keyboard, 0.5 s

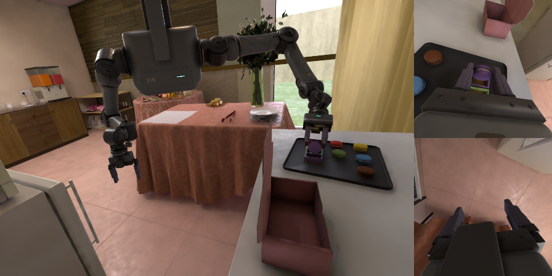R -424 456 749, 0 100 0, -99 0 -13, 94. L 359 307 623, -43 50 -75, -88 -4 47, 43. Base. Camera 1184, -4 37 93, 99 11 0

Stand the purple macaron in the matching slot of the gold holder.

L> f2 k1 e2 l2 x1
